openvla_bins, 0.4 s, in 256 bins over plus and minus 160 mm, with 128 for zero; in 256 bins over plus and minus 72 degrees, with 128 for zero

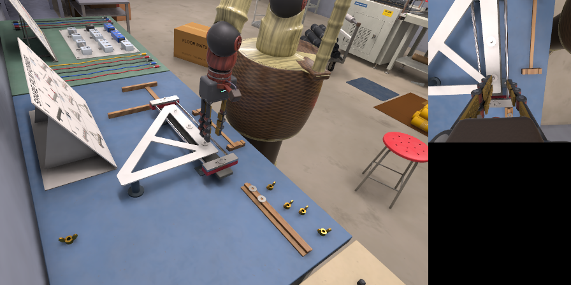R -6 -35 828, -11 78 62, 83 -27 49, 36. Base. Camera 605, 11 -77 -63

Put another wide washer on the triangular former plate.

185 173 83 129 128 128 70 128 128 128
